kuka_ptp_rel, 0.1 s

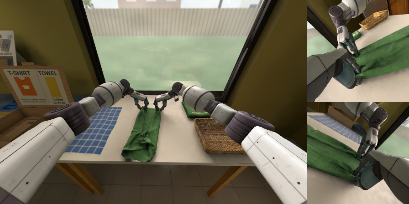R joints 98 23 -70 55 103 -59 -56, 926 -51 24, 3 11 -99, 28 95 12, 6, tips 22 42 153, 30 67 155, 6 71 155. L joints 103 18 -74 37 115 -72 -79, 940 95 24, 0 -11 -99, -6 99 -11, 13, tips 22 -40 153, 30 -74 155, 6 -73 155. Torso joints 412. Base. Head 0 35. Camera 232 0 581, 82 0 -57, 0 -100 0

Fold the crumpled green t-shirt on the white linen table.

R: GRIP(0.0)
R: SET_thumb({thumb_x 0.0, thumb_y 1.5, thumb_z 0.0})
R: SET_middle({middle_x 0.0, middle_y -1.5, middle_z 0.0})
L: GRIP(4.4)
L: SET_thumb({thumb_x 0.0, thumb_y -1.1, thumb_z 0.0})
L: SET_index({index_x 0.0, index_y 1.3, index_z 0.1})
L: SET_middle({middle_x 0.0, middle_y 1.2, middle_z 0.1})
